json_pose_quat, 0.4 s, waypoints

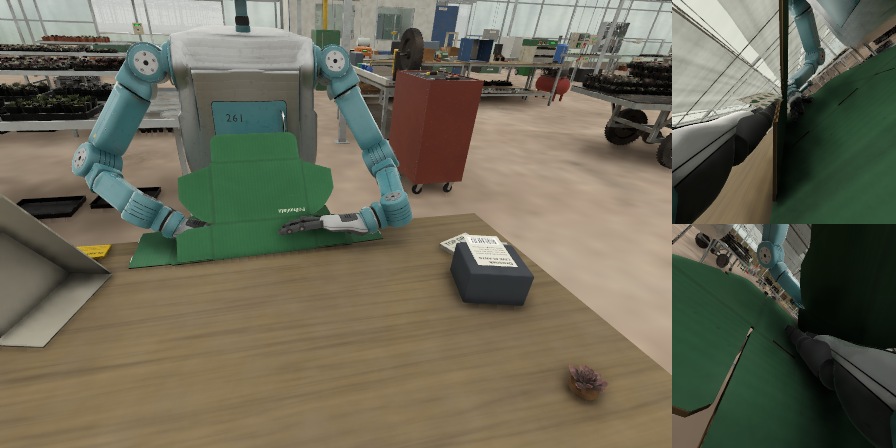R 381 -90 770, 9 36 -93, 20 91 37, 31, tips 58 103 74, 27 144 96, 4 155 100. L 448 125 810, 0 -54 -84, -1 84 -54, 29, tips 57 -104 73, 27 -143 97, 4 -153 102. Base. Camera 1139 -2 1287, -84 22 -49, 23 97 3
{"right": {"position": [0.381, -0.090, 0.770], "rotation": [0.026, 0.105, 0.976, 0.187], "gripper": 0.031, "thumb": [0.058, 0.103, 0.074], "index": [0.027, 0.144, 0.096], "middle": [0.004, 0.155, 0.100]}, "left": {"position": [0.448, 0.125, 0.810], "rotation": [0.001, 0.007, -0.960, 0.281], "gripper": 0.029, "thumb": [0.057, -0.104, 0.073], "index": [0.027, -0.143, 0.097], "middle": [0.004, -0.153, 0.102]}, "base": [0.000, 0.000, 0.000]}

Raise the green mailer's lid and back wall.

{"right": {"position": [0.378, -0.095, 0.757], "rotation": [0.019, 0.106, 0.982, 0.154], "gripper": 0.015, "thumb": [0.055, 0.104, 0.074], "index": [0.026, 0.132, 0.108], "middle": [0.004, 0.136, 0.116]}, "left": {"position": [0.458, 0.126, 0.814], "rotation": [-0.001, 0.005, -0.960, 0.281], "gripper": 0.032, "thumb": [0.061, -0.102, 0.074], "index": [0.027, -0.144, 0.096]}}
